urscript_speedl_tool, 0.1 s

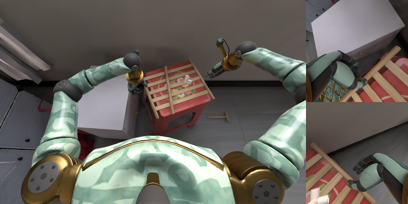R 272 486 357, -54 84 0, 78 50 38, 26, tips 13 20 104, 18 59 105, 3 60 105. L -51 507 295, 54 82 19, 77 -57 27, 29, tips 13 -19 104, 18 -61 106, 3 -60 105. Head 0 66. Camera 965, 0 92 40, 100 0 0

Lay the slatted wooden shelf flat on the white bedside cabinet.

speedl(in_tool([0.015, 0.065, -0.001, 0.40, -0.43, 0.31]), a=5) # right
rq_move(161) # right
set_thumb([0.000, 0.000, 0.000]) # right
set_index([0.000, 0.000, 0.000]) # right
set_middle([0.000, 0.000, 0.000]) # right
speedl(in_tool([0.000, 0.000, 0.000, 0.00, 0.00, 0.00]), a=5) # left
rq_move(162) # left
set_thumb([0.000, 0.000, 0.000]) # left
set_index([0.000, 0.000, 0.000]) # left
set_middle([0.000, 0.000, 0.000]) # left
set_head([0.00, 0.00])
